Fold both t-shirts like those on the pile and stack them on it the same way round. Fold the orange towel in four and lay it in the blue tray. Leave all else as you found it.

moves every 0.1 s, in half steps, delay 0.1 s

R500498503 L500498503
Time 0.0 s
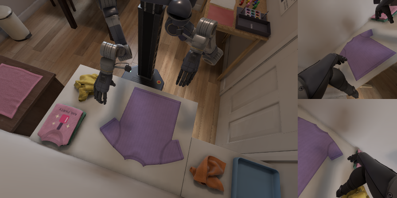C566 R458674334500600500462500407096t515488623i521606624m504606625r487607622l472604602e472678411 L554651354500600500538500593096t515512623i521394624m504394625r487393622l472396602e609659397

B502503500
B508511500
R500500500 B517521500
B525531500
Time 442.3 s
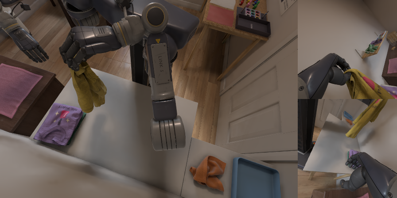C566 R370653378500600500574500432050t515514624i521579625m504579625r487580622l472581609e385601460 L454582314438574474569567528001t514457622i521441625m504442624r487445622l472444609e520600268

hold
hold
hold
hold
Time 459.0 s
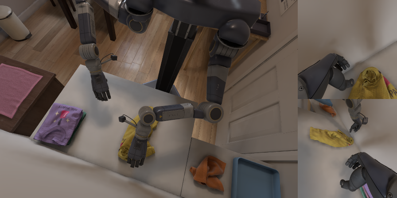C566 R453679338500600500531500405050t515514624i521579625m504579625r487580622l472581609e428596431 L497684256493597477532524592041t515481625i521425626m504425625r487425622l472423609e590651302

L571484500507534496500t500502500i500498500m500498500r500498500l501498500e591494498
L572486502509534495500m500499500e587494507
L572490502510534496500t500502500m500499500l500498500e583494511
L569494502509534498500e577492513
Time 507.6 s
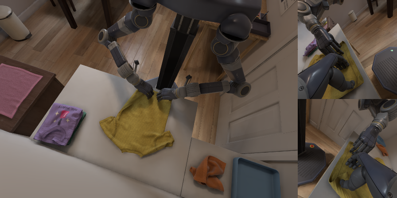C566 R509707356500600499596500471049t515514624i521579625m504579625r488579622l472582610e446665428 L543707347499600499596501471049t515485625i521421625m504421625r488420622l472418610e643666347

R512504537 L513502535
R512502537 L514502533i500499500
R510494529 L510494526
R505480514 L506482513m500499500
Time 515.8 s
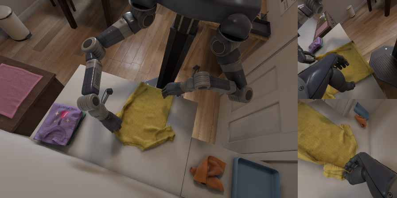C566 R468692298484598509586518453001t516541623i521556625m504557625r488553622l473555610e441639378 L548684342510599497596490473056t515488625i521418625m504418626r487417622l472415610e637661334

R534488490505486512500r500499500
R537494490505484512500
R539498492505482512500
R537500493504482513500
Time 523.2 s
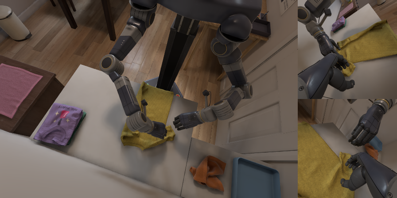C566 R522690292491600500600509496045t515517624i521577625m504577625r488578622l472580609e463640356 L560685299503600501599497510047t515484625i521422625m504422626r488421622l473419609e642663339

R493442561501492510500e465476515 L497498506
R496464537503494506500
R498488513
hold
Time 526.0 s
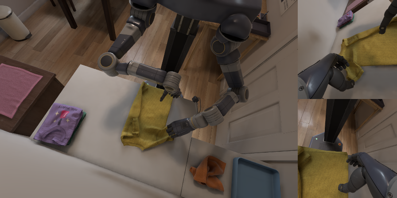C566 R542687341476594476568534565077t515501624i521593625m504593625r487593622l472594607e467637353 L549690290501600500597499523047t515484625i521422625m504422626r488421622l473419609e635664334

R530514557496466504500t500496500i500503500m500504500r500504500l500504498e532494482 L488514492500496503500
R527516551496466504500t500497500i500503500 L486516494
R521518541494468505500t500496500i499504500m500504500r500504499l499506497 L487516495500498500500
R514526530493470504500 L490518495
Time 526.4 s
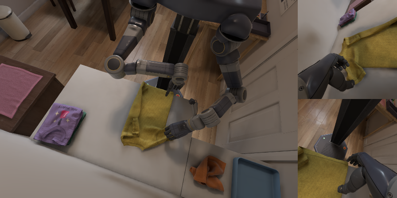C566 R548690352480592466548539578086t515496624i521598625m504597625r487598622l473595607e474636349 L547694288500600500597500525047t515484625i521422625m504422626r488421622l473419609e633666334

R508548520496480501500i500501500 L492518497
R504564513 L492518497
R500546506500498500500 L493510498
hold
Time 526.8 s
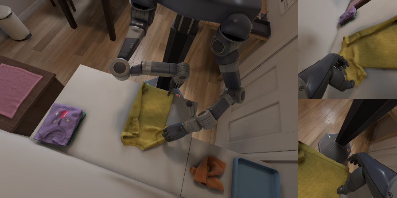C566 R550701356483591462537542583090t515494624i521599625m504600625r487600621l473596606e477641350 L545698287500600500597500526047t515484625i521422625m504422626r488421622l473419609e631667334

L500498503
hold
hold
hold
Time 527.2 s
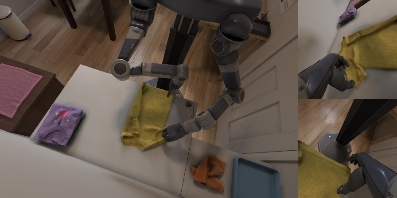C566 R550702355483591461537542583090t515494624i521599625m504600625r487600621l473596606e477641350 L545698287500600500597500526047t515484625i521422625m504422626r488421622l473419609e631667334

R501524499 L496516501
R505546493t500502500r500499500l499503499e506514503 L494532500
R502536485t500501500i500499500m500499500 L494534500
R498514477t500503500i500497500m500497500r500497500l500501500 L496528501e498504504
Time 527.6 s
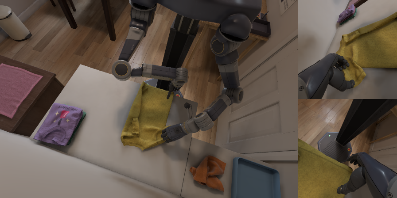C566 R551708353483591461537542583089t515495624i521599625m504599625r487599621l472598606e478643350 L544703287500600500597500526047t515484625i521422625m504422626r488421622l473419609e630669336

R495498480t500506501m500498500 L497522503
R492488483t500504500i500498500m500497500r500496500l500498501 L499516501
R494482487t500503500m500499500r500496500l500498501 L500510503
R493480490t500506500i500497500m500498500r500495500l500496502 L500506503
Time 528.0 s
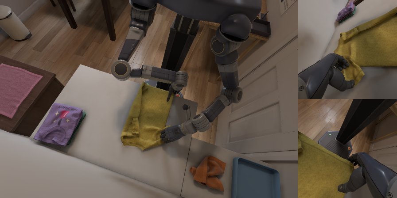C566 R550706349483591462537542583081t515500624i521596626m504596625r487595621l472596606e477642350 L544707287500600500597500526046t515484625i521422625m504422626r488421622l473419609e630669337

R496478493t500505500i500496500m500495500r500494500
R497478497t500505500i500492500m500491500r500494501l500496502 Lr500503500l500503500
R500486500t500504500i500496500m500495500r500494501l500496501 L499504501t500495500i500502500m500502500r500506500l500507500
R500492500t500504500i500496500m500495500r500495500l500496501 Lt500491499i500505500r500506500
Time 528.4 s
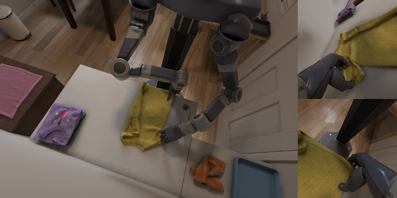C566 R549702348483591462537542583067t515506624i521589626m504589625r488587622l472591609e476640350 L544707287499600500597501526045t515483625i521423625m504423625r488424622l473423610e630669337

R500498503t500504500i500496500m500495500r500495500l500494501 L499504501t501488498i500506499m500504499
R501502507t500504500i500496500m500495500r500495500l500494500 Lt501489498i500507499m500504499r500503500l500503500
R502502509t500504500i500496500m500495500r500496500l500495500 L500504503m500505500r500504500l500503500
R502502509t500504500i500495500m500495500r500495500l500496500 L498502504t500496499i500505500l500503500
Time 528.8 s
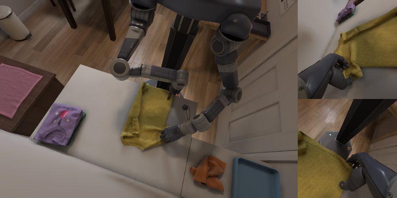C566 R549703349483591461537542583058t515511624i521584626m504583625r488581622l473583609e476640350 L543707286499600500597501526027t516470623i521429625m504428624r488430622l473428609e630669337

R501502507t500504500m500495500r500496500l500496500 L497502503t500497500i500505500m500504500r500504500l500503500
R501502507t500504500i500495500m500495500r500495500l500495500 Lt500497500m500503500r500503500l500503500
R502502509t500504500i500495500m500495500r500495500l500495500 Lt500496500i500504500m500503500r500503500l500503500
R504502507t500504500i500495500m500495500r500495500l500495500 L500502503t500496499i500504499m500503500r500503500l500503500
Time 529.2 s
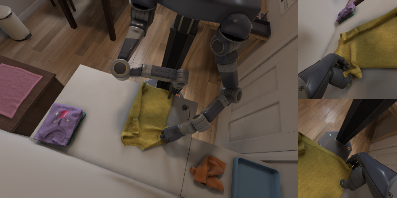C566 R550703350483591461537542583046t515516624i521578626m504577625r488575622l472577609e477641350 L543707286499600500597501526018t516466622i521434625m504432624r488434622l473432610e630669336

R504502507t500504500i500495500m500495500r500496500l500495500 L499502501i500504499m500503500r500503500l500503500
R501504507t500504500i500494500m500495500r500495500l500495500 Lt500497500i500504500m500503500r500503500l500503500
R501502507t500504500i500494500m500495500r500496500l500496500 L499502501
R502502509t500508500i500494500m500495500r500495500l500495500 Lt500498500m500502500r500502500l500502500
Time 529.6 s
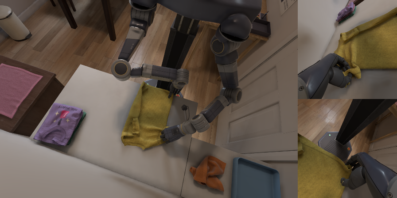C566 R551704351483591461537542583035t515521624i521571626m504570625r488569622l472571609e477642350 L542707286499600500597501526011t516463622i521438624m504436624r488437622l472435610e629669336

R502502509t500505500i500494500m500495500r500495500l500495500 L500502503t500497499i500503499m500502500r500503500l500503500
R502502509t500508500i500494500m500495500r500495500l500495500 L497502503m500502500
R502502509t500505500i500494500m500495500r500495500l500495500 Lm500502500
R501502507t500505500i500494500m500495500r500495500l500495500 Lr500501500l500501500
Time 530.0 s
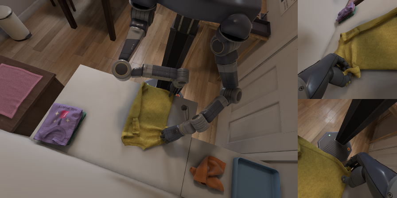C566 R551704352483591461537542583019t515529625i521564626m504564625r488563622l472565609e478642350 L542707286500600500597500526006t517461621i521440623m504438624r488440622l472438610e629669336

R501502507t500505500i500494500m500495500r500495500l500495500 Li500501500
R502502509t500505500i500494500m500495500r500494500l500495500 L497502503t499498500
R502502509t500505500i500494500m500495500r500494500l500495500 Lr500501500l500501500
R501502507t500505500i500493500m500495500r500494500l500495500 Li500501500m500501500
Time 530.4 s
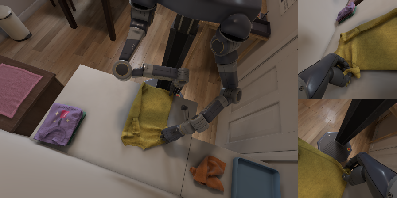C566 R552705354483591461537542583007t515535625i521556626m504557626r488556622l472558609e479643350 L542708286500600500597500526005t516460622i521441623m504439624r488441622l472439610e629669335

Rt500505500i500493500m500495500r500494500l501495500 Li500501500r500501500l500501500
Rt500505500i500492498m500494500r500494500l501494500 Lt500498499
Rt500506500m500494500r500495500l500494500 Li500502500r500501500l500501500
Rt500505499m500493499
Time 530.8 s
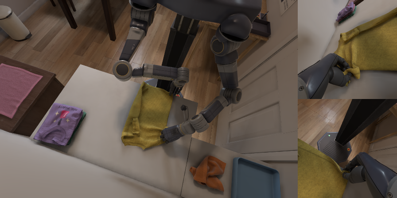C566 R552705354483591461537542583000t515536626i521550626m504552626r487549622l472551609e479643350 L542707286500600500597500526004t516460622i521442624m504440624r488442622l472440610e629669335

Rt500509497i499495498m500498498
Rt501514496i499492498m501497498
Rt501519494i499491496m501496497
Rm501496498
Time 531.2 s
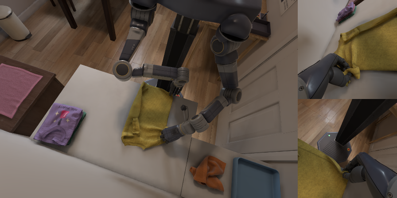C566 R552705354483591461537542583000t515538626i522551626m504551626r488547622l472549609e479643350 L542707286500600500597501526004t516460621i521442624m504440624r488442622l472441609e629669335

hold
Lt500497500
hold
Lm500501501
Lt500497499i500502500m500502500r500501500l500501500
Lm500502500r500502500
L500502503t500496499i500503500l500502500
hold
Lm500502500r500501500
Lt500495499i500503499r500501500
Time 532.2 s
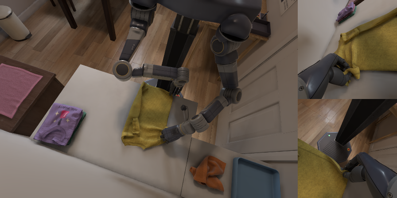C566 R552705354483591461537542583000t515539625i522551626m504551626r488547622l472549609e479643350 L541707286499600500597501526002t516459623i521443624m504442624r487445622l472443609e629669335

Lm500502500r500502500l500501500
Lt500494498i500504499
Lm500502500l500501500
hold
Ll501501500
Lm500502499r500501500
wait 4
R500498503501506499500 L500498494500506497500
R498496504504512499500e493498501 L499492484502510496500
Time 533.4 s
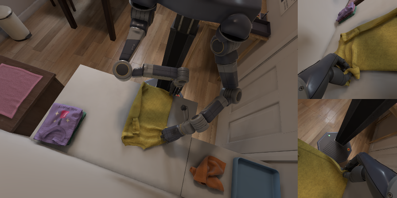C566 R552705354483591462538542583000t515539625i522551626m504551626r488547622l472549609e478643350 L541707286500600500597500525001t516459623i521443625m504443624r487447622l473445609e629668334

R497496506504516499500 L498486477500510497500
R497496506503516497500 L500484479500510497500
R498494507503516497500 L501482480500510497500
R498494507503516497500 L497482481500512497500
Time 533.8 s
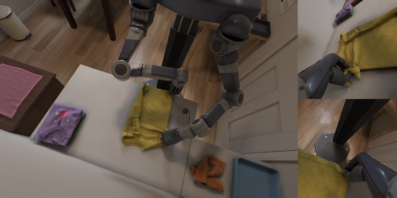C566 R551704355480592467548539579000t515539625i522551626m504551626r488547622l472549609e476644351 L542705281502600501598498518001t516459623i521443625m504443624r487447622l473445609e627664328

R497494506506518495500 L488478490500512494500
R496492504507520493500 L480474499500514492500
R494492505507522493500 L476474500499516490500
R495492507507522493500 L474474502499516490500
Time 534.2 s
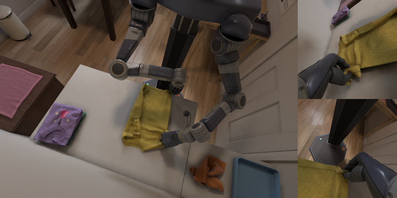C566 R551703355479594474560534573000t515539625i522551626m504551626r488547622l472549609e472646354 L539700279507600501599493507001t516459623i521443625m504443624r487447622l473445609e623658321

R494492505509524492500 L476474503499514490500
R494492505509524492500 L476474503500514492500
R494492505508522490500e472508523 L473478506499516490500
R491494505508522488500e466510528 L467482508498518489500
